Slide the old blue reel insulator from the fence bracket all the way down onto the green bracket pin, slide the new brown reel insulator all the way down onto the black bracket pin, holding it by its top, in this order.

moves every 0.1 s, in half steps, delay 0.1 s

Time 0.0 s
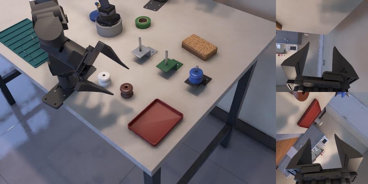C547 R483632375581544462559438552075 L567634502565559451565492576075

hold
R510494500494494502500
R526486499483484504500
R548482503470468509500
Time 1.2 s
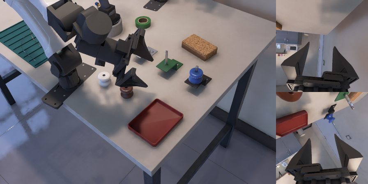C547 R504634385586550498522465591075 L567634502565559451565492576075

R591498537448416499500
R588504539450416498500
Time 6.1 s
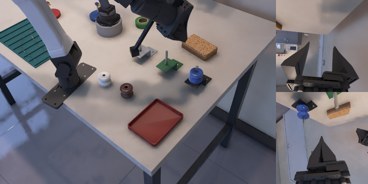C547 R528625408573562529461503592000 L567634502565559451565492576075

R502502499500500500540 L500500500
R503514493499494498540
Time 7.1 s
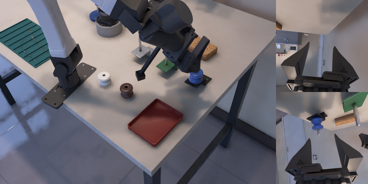C547 R531638396569564534457499590075 L567634502565559451565492576075

R520500486
hold
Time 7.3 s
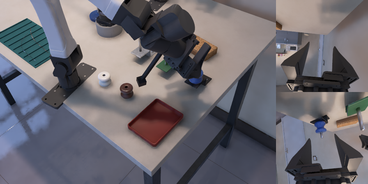C547 R531640395569564535455499590075 L567634502565559451565492576075

hold
hold
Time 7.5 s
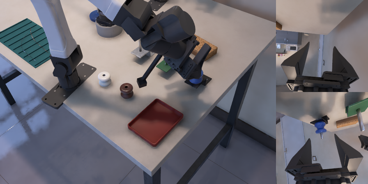C547 R531640395568564536455499589075 L567634502565559451565492576075

R516512501499500498500
R515534507501502504500
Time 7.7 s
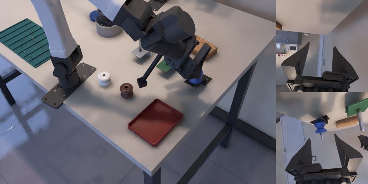C547 R531640395568563536454499589075 L567634502565559451565492576075

R523550513
R530562516501504504500
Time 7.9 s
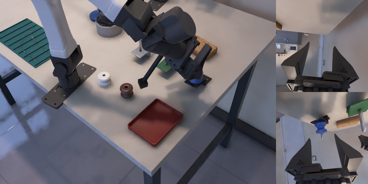C547 R532641395568563536454499589075 L567634502565559451565492576075

R534560518
R533554516501506502500
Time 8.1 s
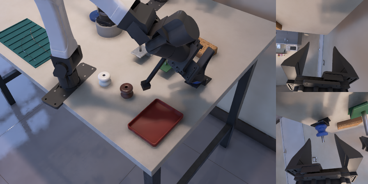C547 R534644396568564537454498589075 L567634502565559451565492576075

R528544512
R524536510500504500500
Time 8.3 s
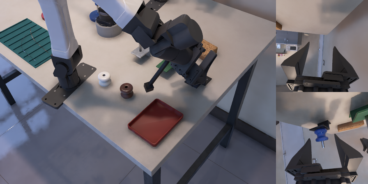C547 R536648397567564537454497589075 L567634502565559451565492576075

R516530509
hold
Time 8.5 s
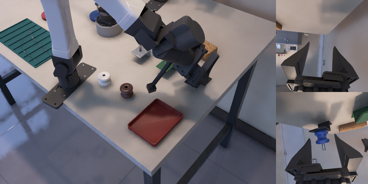C547 R538649398568564536454498589075 L567634502565559451565492576075

hold
R501516504501502504460
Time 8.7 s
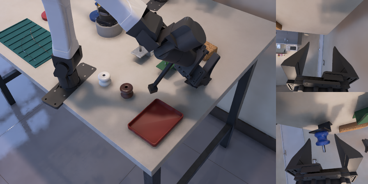C547 R539650398568564536454498589075 L567634502565559451565492576075

R499516503501502504460
R498516504501502504460
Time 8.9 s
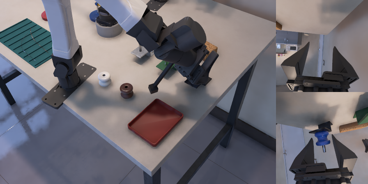C547 R539650398568564536455498589048 L567634502565559451565492576075

R500516500499504503462
R499516498
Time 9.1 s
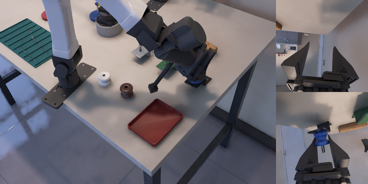C547 R539650399568564537454497589037 L567634502565559451565492576075

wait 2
R503484498498502501500
R505452497498502497500
R502432499499502498500
R498416501498502501500
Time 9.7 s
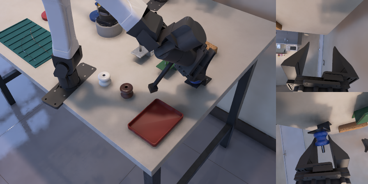C547 R539650399568564537454497589037 L567634502565559451565492576075

R494404502500502500500
R489404502499502503500
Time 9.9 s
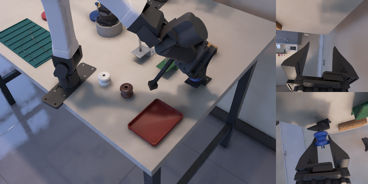C547 R539645399567564537455497589037 L567634502565559451565492576075

R489412502
R489418502499502503500
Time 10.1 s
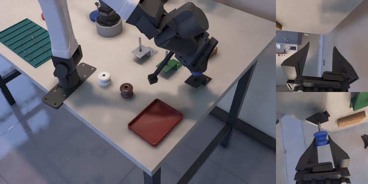C547 R539639399568564536455497589037 L567634502565559451565492576075

R491418504
R490418510499504498500
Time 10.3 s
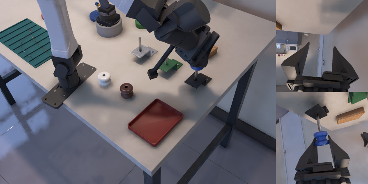C547 R539635399567565537455497589037 L567634502565559451565492576075

R482428520499508491500
R468444532498510487500
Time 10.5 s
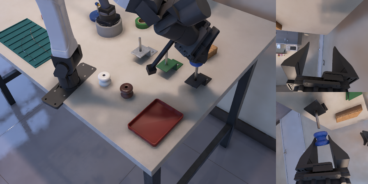C547 R538632399567565536455496589037 L567634502565559451565492576075

R444460553498514487500
R418482568499516488500
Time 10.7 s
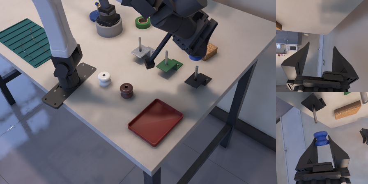C547 R536627401569563535456498590037 L567634502565559451565492576075

R407494576499516491500
R413496572499514488500
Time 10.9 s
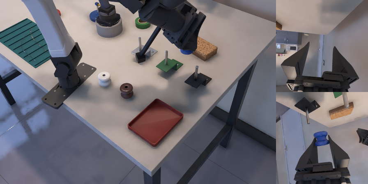C547 R530627406570562534457499590037 L567634502565559451565492576075

R435496557
R458504541500510486500
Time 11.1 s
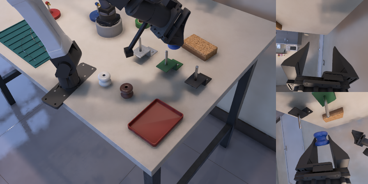C547 R522627413571562533458500591037 L567634502565559451565492576075

R478524525502508492500
R490542514501506497500
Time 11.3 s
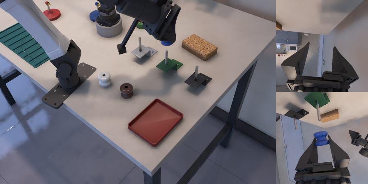C547 R518627416573560532459501591037 L567634502565559451565492576075

R499538506
R507520503501504497500
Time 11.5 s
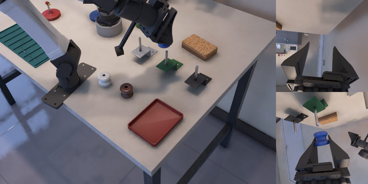C547 R516631417572561532460500592037 L567634502565559451565492576075

hold
hold
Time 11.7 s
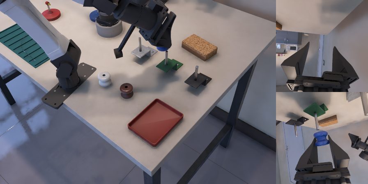C547 R516633417572562531460500592037 L567634502565559451565492576075

hold
hold
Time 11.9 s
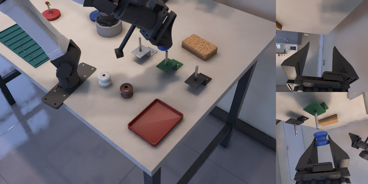C547 R517633417573561531460500592037 L567634502565559451565492576075

hold
R507502503
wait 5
R514504495499502498500
R520508491496504498500
R522512490
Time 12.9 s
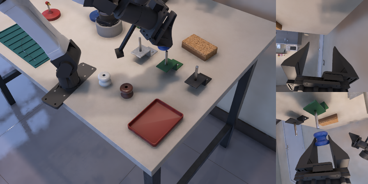C547 R517633417573561531461500592037 L567634502565559451565492576075

R520512491496504501500
R514508495498502501500
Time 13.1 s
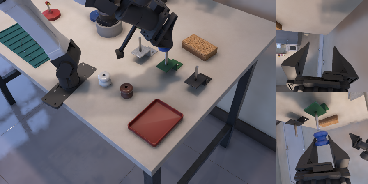C547 R517634417572562531461500592037 L567634502565559451565492576075

R509510499499500503500
R507510500499500503500
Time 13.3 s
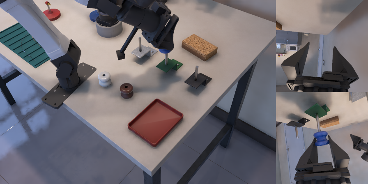C547 R518635416572563530461500592037 L567634502565559451565492576075

R506512501501500504500
R506518501500500507500
